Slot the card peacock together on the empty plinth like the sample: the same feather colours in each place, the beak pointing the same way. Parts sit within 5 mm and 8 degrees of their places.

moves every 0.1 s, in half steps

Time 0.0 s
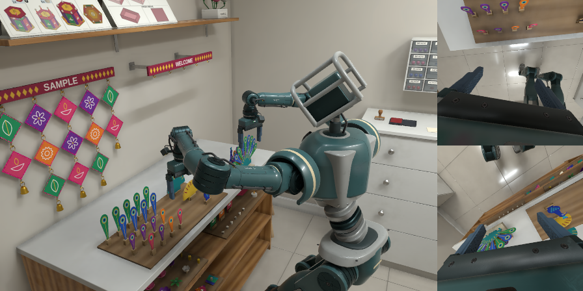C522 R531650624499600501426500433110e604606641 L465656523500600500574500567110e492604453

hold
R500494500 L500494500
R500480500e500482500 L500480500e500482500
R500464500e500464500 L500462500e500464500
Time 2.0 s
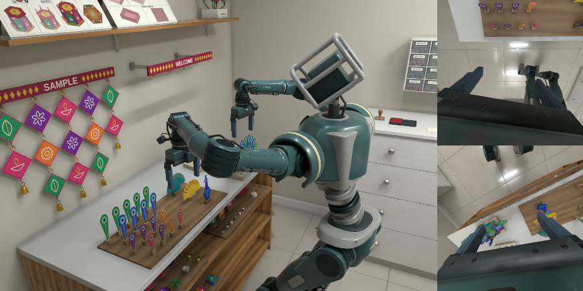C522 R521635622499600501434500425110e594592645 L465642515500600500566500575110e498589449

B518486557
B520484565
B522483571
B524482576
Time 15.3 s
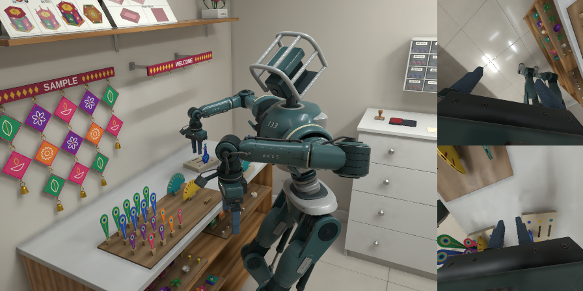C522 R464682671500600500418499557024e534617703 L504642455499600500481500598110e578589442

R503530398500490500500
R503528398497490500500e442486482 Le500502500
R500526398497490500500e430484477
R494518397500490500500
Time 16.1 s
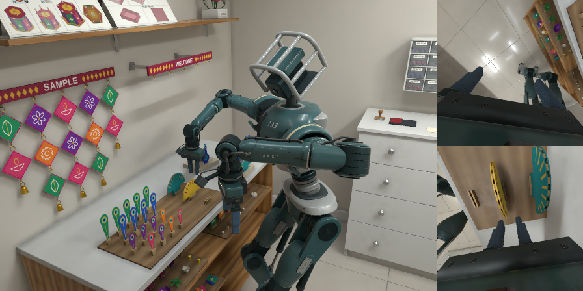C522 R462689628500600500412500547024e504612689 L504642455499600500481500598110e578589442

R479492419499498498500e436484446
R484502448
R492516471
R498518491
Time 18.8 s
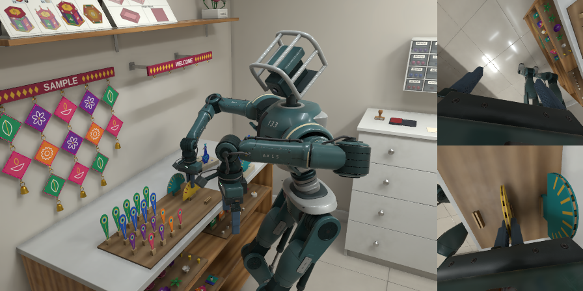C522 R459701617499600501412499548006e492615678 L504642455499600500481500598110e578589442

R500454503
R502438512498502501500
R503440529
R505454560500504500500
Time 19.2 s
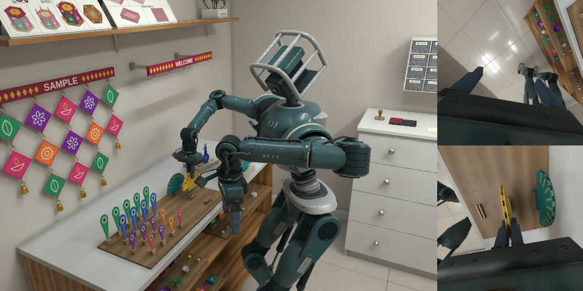C522 R459690620498600500413498549006e496611682 L504642455499600500481500598110e578589442

R503470587502506499500
R501476604502508499500
R498476609500508500500
R495474609500508500500
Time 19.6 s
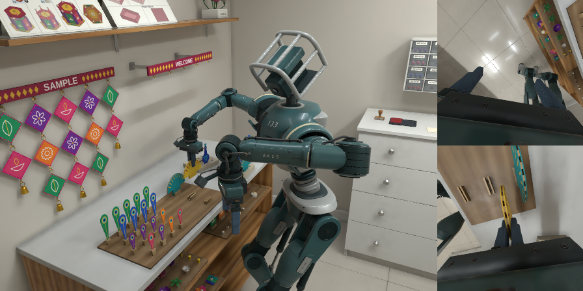C522 R460684641499600500415499553006e511612694 L504642455499600500481500598110e578589442

R492474609500506500500
R489474608502506499500
R487474608502508499500
R485474607502508499500
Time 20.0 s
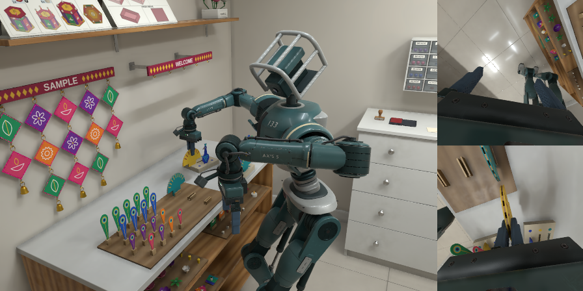C522 R458678663499600500418499557006e524613700 L504642455499600500481500598110e578589441

R487476608500508500500
R491484610500508500500
R496494611502508499500
R504508610502508499500e523512507
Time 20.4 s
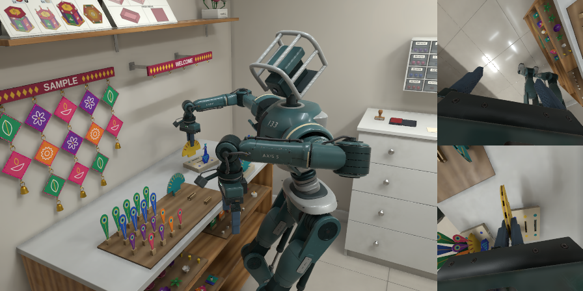C522 R456675689500600500422500562006e530614702 L504642455499600500481500598110e578589441

R512520608501508502500e525514506
R522538601501506502500e526514507
R530550591500506500500e522510502
R536564577502506499500e520510502
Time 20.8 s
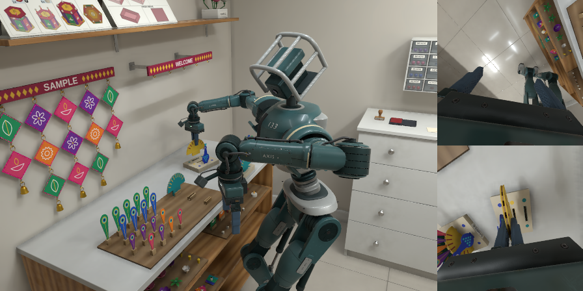C522 R461684710500600500425500566006e535617703 L504642455499600500481500598110e578590442

R536568564e517508502
R527560540500502500500e507504499
R512546518e499500498
R501524504e496498498
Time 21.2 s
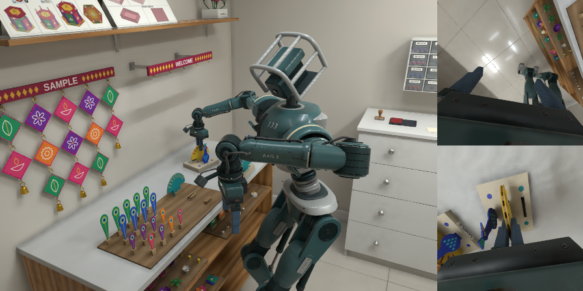C522 R465695717500600500426500567006e537618703 L504642455499600500481500598110e578590442

R500510500e499500498
hold
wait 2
R502500499
R500504497501500502500
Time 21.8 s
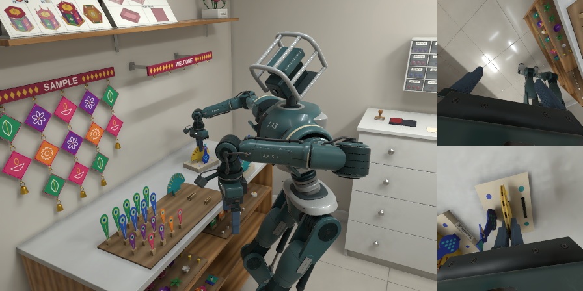C522 R465695717500600500426500567006e536618703 L504642455499600500481500598110e578590442

R500508497
R500510497
R500510500
R500510500
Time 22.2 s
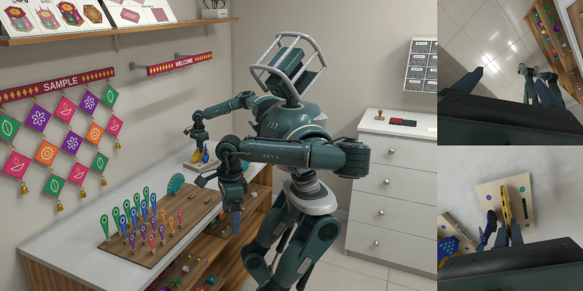C522 R465697717499600501426499567006e536618703 L504642455499600500481500598110e578590442

R500512500
R500512500
R500510500
R500510500
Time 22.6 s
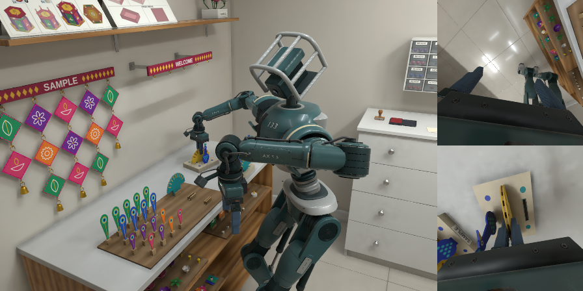C522 R465700717499600501426499567006e535618703 L504642455499600500481500598110e578590442

R500510500
R500508500
R500504500498500501518
hold
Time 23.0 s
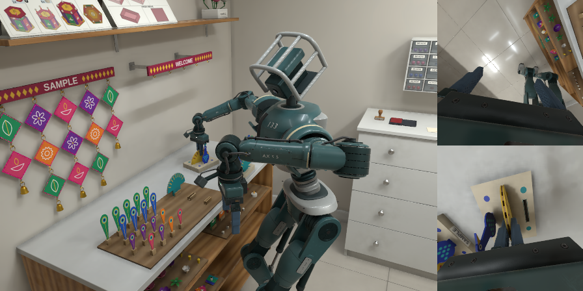C522 R465701717499600501426499567007e535618703 L504642455499600500481500598110e578590442

hold
hold
hold
hold
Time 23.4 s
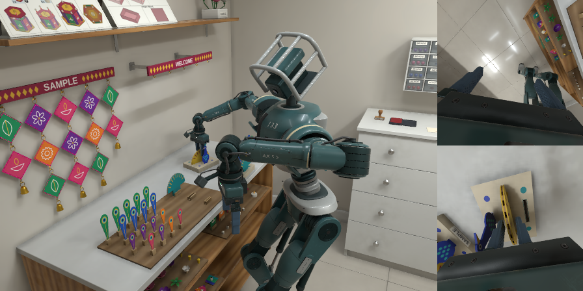C522 R465701717499600500426499567024e535618703 L504642455499600500481500598110e578590442

hold
hold
hold
R498474501
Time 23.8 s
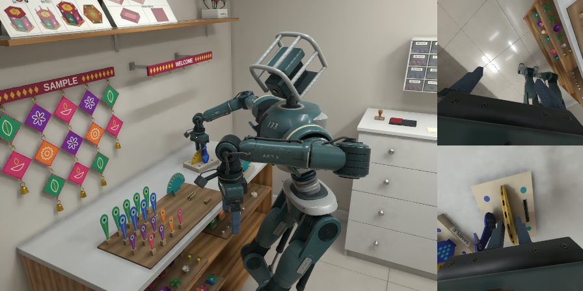C522 R465701717499600500426499567024e535618703 L504642455499600500481500598110e578590442

R497444500
R496414495
R492400491502498499500
R481406464502494499500
